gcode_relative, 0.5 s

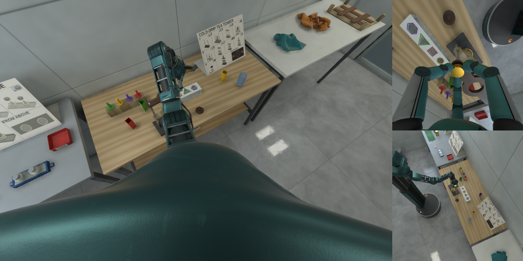R 623 131 292, -1 1 -100, -87 49 1, 22, tips 0 -19 152, 17 10 152, -17 10 152. Base. Camera 91 3 883, 43 2 -90, 6 -100 0

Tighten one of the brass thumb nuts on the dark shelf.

G91 G1 X0.1 Y0.0 Z0.8 A0.2 B-0.1 C-54.5 S7.2
M100 (index) 1.1 0.1 1.0
M100 (middle) -0.8 0.3 0.1
